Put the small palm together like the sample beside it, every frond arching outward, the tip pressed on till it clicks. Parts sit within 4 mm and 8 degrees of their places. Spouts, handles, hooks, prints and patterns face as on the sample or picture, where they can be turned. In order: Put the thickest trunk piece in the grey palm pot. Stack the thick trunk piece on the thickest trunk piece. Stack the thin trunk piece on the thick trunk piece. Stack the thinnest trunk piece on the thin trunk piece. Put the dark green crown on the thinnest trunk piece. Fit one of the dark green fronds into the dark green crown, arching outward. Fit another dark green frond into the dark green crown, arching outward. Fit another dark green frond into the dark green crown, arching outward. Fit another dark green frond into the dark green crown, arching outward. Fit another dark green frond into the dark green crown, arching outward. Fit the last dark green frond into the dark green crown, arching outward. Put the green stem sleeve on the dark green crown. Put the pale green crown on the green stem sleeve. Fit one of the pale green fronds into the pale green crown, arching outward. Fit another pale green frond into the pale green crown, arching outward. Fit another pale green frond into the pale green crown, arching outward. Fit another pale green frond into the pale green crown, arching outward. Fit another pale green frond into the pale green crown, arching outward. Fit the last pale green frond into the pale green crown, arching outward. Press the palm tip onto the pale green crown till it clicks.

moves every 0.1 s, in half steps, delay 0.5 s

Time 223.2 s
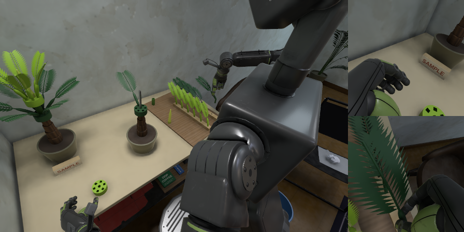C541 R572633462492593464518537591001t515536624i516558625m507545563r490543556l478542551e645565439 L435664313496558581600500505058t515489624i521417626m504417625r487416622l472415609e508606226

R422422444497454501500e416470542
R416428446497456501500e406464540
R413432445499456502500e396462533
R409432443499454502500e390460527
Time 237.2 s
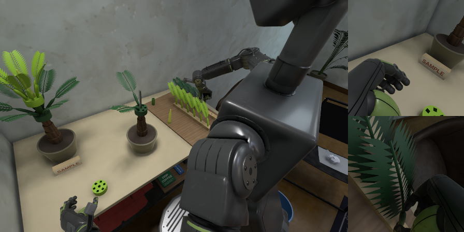C541 R566669480514593467558519579013t515527624i515567625m506543574r490540566l479539560e606576456 L435664313496558581600500505058t515489624i521417626m504417625r487416622l472415609e509606226

Rt500503500i500495500
Ri500495500
Rt500503500i501495500
Rt500503500i501495500
Rt501500500i500498499
Rt501504499i501495498m500500499r500500499l500500499
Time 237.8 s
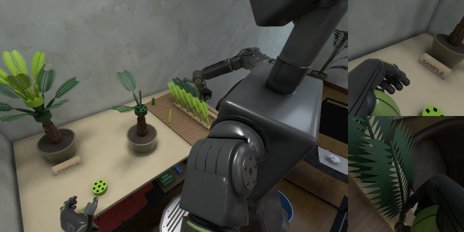C541 R566668480514593467558519579007t515531624i515562625m506543574r490540566l479539560e606576456 L435664313496558581600500505058t515489624i521417626m504417625r487416622l472415609e509606226

Rt501509497i501491496m501500497r500500497l500500497
Rt501512496i502490496
Rm500500497r500500497l501500497
Ri502490497m500500497r500500497l501501498
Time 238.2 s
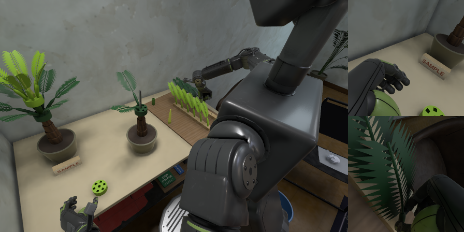C541 R566668480514593467558519579002t515533624i516558626m506544574r490540566l479539560e606576456 L435664313496558581600500505058t515489624i521417626m504417625r487416622l472415609e509606226

Rm500500497l501501498
Rm500500497r500500497l500500498
Rm500500497l500500498
R501496498m500500497r500501497l500500498
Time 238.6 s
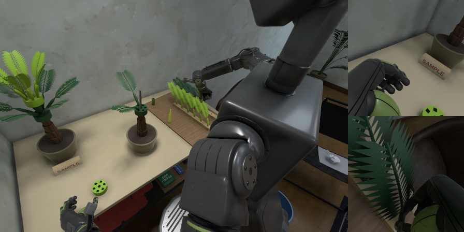C541 R566668480514593467558519579001t515534624i516556625m507544572r490540563l479539557e606576456 L435664313496558581600500505058t515489624i521417626m504417625r487416622l472415609e509606226

R501484498
R500472500t501510497m500500497r500501498l500501498
R500464500
R499460497500496500500
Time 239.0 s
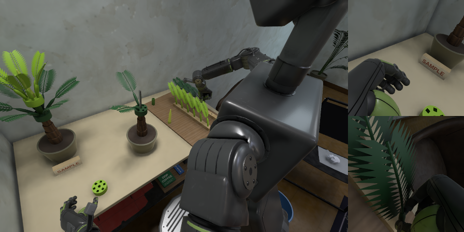C541 R566668480514593467558519579001t515534624i517557625m507544569r490540561l479540555e606576456 L435664313496558581600500505058t515489624i521417626m504417625r487416622l472415609e509606226

R496448494500488500500m500501498r499501499l500501499
R492436488500480500500
R485430480500466500500
R477432473500454500500
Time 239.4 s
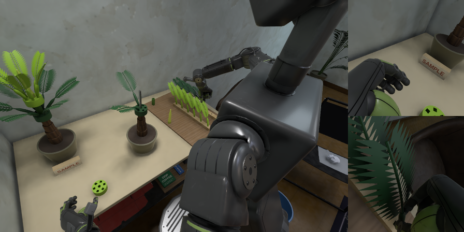C541 R566666480514593467558519579001t515534624i517557625m507544565r490541558l479540553e607575456 L435664313496558581600500505058t515489624i521417626m504417625r487416622l472415609e509606226

R474440469500450500500e519478497
R474450469500448500500e514480497
R475456467498446499500e512486497
R474460465497446501500e512488497
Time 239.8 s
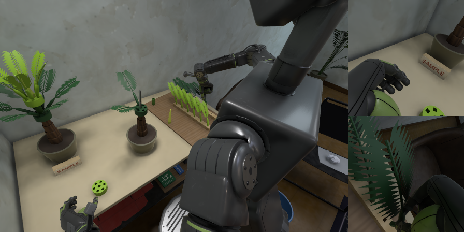C541 R565654479517593468552519584001t515534624i517556625m507545563r490542556l478542551e611571455 L435664313496558581600500505058t515489624i521417626m504417625r487416622l472415609e509606226

R472462464499448502500
R472464464499448502500
R471464461500446500500
R472466459500446500500
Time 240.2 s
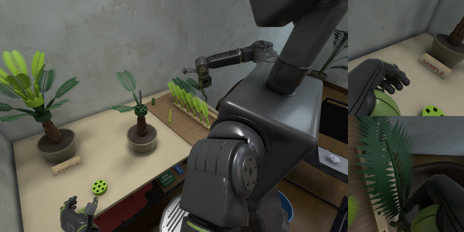C541 R560641473527594477518518597001t515534624i517556625m507545562r490542556l478542551e616566455 L435664313496558581600500505058t515489624i521417626m504417625r487416622l472415609e509606226

R470468459497448501500
R470470459497448501500
R471470457499448502500
R471472457499448502500
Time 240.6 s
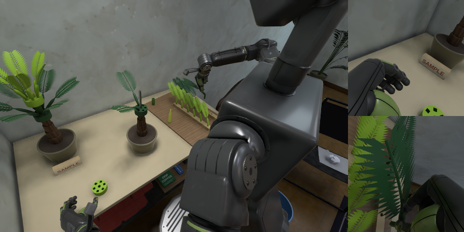C541 R554633466534594489478519596001t515534624i517556625m507545562r490542556l478542551e618564454 L435664313496558581600500505058t515489624i521417626m504417625r487416622l472415609e509606226

R471474457498448499500
R472474455498446499500
R472474455497446501500e500488500
R471476457497448501500e493484501
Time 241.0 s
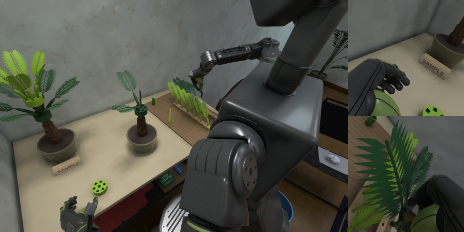C541 R549627459536593502446519582001t515534624i517556625m507545562r490542556l478542551e619563453 L435664313496558581600500505058t515489624i521417626m504417625r487416622l472415609e509606226

R471478457499448502500
R472478455499446502500
R472478455497446501500
R471480457498446499500
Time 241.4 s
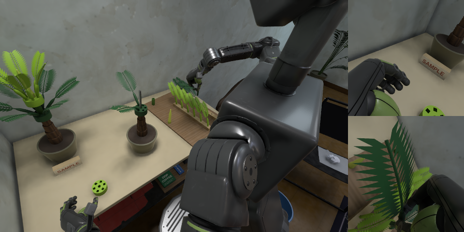C541 R541620448531593517415520549001t515534624i517556625m507545562r490542556l478542551e619562454 L435664313496558581600500505058t515489624i521417626m504417625r487416622l472415609e509606226

R469480456498448499500
R469482456497448501500
R471484457497448501500
R471484457500446500500t502510497r500501499
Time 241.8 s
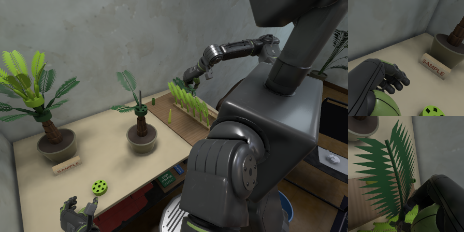C541 R534615439522594528403519511001t515534624i517556625m507545562r490542556l478542551e617559454 L435664313496558581600500505058t515489624i521417626m504417625r487416622l472415609e509606226

R468484458500446500500e460486507
R467486460497446501500e459486504
R467486460497446501500e457488503
R467486460498448499500
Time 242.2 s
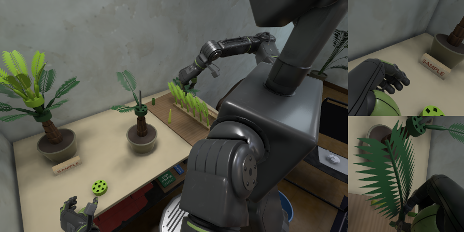C541 R526611429510594533406520471001t515534624i517556625m507545562r490542556l478542551e611558455 L435664313496558581600500505058t515489624i521417626m504417625r487416622l472415609e509606226

R465486461500448500500
R465490461500446500500
R464490463497446501500
R463490464497446501500
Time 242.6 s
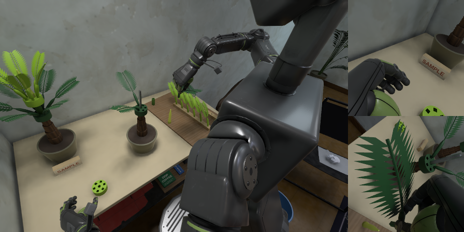C541 R519608420496594534426520436001t516534624i517556625m507545562r490543556l478542551e603555457 L435664313496558581600500505058t515489624i521417626m504417625r487416622l472415609e509606226

R460490465500446500500e429496489
R458492466500446500500
R452492464500448500500
R447492462499450502500
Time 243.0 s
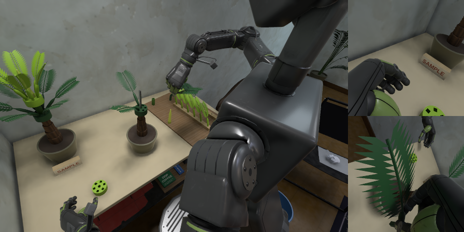C541 R510606411483594529457520412001t516534624i517556625m507545562r490543556l478542551e590554457 L435664313496558581600500505058t515489624i521417626m504417625r487416622l472415609e509606226

R444492463499456502500
R448494469500466500500
R458498475500478500500e443500471
R472498484500490500500e465496480
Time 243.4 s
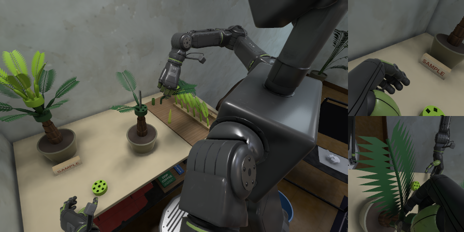C541 R502604403475594521491519402001t516534624i517556625m507545562r490543556l478542551e575554455 L435665313496558581600500505058t515489624i521417626m504417625r487416622l472415609e508606226

R488498493501496503500e484496491
hold
hold
R504498502500500500500
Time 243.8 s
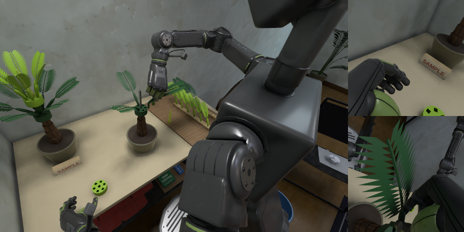C541 R488603394469595510528519406001t516534624i517556625m507545562r490543556l478542551e557556448 L435665313496558581600500505058t515489624i521417626m504417625r487416622l472415609e508606226

hold
R502498501t502512497i501488496
R504498511498500499500t502513496i501487495
R508498523
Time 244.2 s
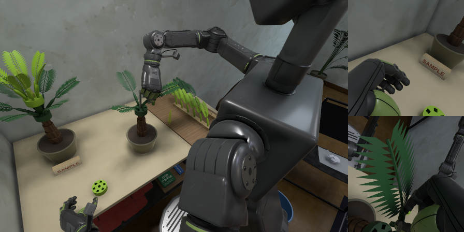C541 R484603391468594508533519407001t516534624i517556625m507545562r490543556l478542551e552556446 L435664313496558581600500505058t515489624i521417626m504417625r487416622l472415609e509605226

R509498530497500497500
R508500532497498497500i502486495
R508502527
R507504518
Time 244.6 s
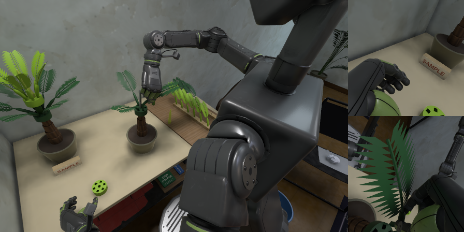C541 R484603392468594508533519407001t516534624i517556625m507545562r490543556l478542551e552556445 L435665313496558581600500505058t515489624i521417626m504417625r487416622l472415609e509605226

R505502509
hold
hold
hold
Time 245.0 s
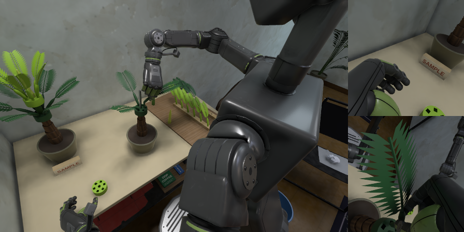C541 R485603397470595506534517407001t516535624i516556625m507545562r490543556l478542551e555557447 L435664313496558581600500505058t515489624i521417626m504417625r487416622l472415609e509605226

hold
R506498502
hold
hold
hold
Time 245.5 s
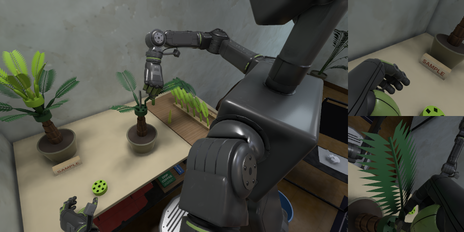C541 R485604400470595506534517407001t516535624i516556626m507545562r490543556l478542551e556558448 L435665313496558581600500505058t515489624i521417626m504417625r487416622l472415609e509605226

R503502499501492498500
R503504499503486497500
R501506498t500513496
R503508499503496499500
R502508501
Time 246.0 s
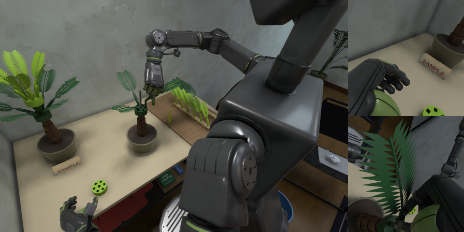C541 R486604400470595506534517407001t516535624i516556626m507545562r490543556l478542551e556558448 L435665313496558581600500505058t515489624i521417626m504417625r487416622l472415609e509605226

R500506500499500502500
R498506499
R499506502
R500504500
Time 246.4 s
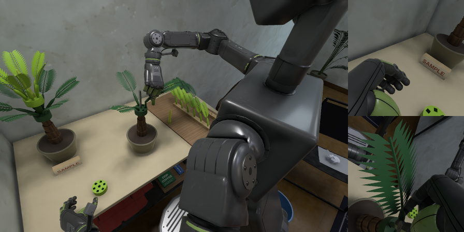C541 R485605400471596506540517410001t516535624i516556626m507545562r490543556l478542551e554558447 L435665313496558581600500505058t515489624i521417626m504417625r487416622l472415609e509605226

hold
hold
hold
R500506500498502499500t502519493i504480491m500500501
